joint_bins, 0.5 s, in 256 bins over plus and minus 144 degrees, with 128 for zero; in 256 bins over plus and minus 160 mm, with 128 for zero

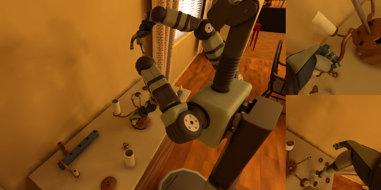R joints 148 -6 57 54 73 -37 -30, 554 -13 1331, 0 0 -100, 100 0 0, 81, tips 13 -11 103, 20 89 104, 5 90 105, -9 34 55. L joints 121 -11 30 122 53 20 61, 439 133 911, 2 1 -100, -86 -51 -2, 7, tips 12 -28 104, 20 -49 105, 5 -48 105, -8 -36 47. Torso joints 795. Base. Camera -89 561 1642, 58 -55 -60, -70 -72 -2

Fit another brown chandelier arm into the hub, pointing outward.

128 128 128 128 128 128 128 255 128 128 128 128 128 128 128 128 128 128 128 128 125 129 129 127 130 131 127 0 128 128 128 128 128 128 128 128 128 128 128 128 127 128 128 128
